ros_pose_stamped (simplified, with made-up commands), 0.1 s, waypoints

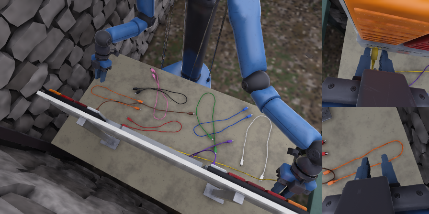R 531 -219 154, 53 0 -85, 0 -100 0, 26. L 546 714 272, 55 10 -83, 17 -98 0, 21. Base. Camera 742 394 1042, -27 -26 -93, -59 81 -5
right_pose: {position: {x: 0.5308, y: -0.2188, z: 0.1544}, orientation: {x: -0.962, y: 0.000, z: -0.274, w: 0.002}}
right_gripper: {position: 0.0260}
left_pose: {position: {x: 0.5464, y: 0.7141, z: 0.2717}, orientation: {x: -0.952, y: -0.083, z: -0.292, w: 0.027}}
left_gripper: {position: 0.0214}
base: {forward: 0.0000, left: 0.0000, turn_left: 0.000}

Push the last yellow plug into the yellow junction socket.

right_pose: {position: {x: 0.5302, y: -0.2186, z: 0.1556}, orientation: {x: -0.962, y: 0.000, z: -0.274, w: 0.002}}
left_pose: {position: {x: 0.5383, y: 0.7082, z: 0.2917}, orientation: {x: -0.951, y: -0.085, z: -0.294, w: 0.028}}
left_gripper: {position: 0.0264}
base: {forward: 0.0004, left: 0.0003, turn_left: -0.001}
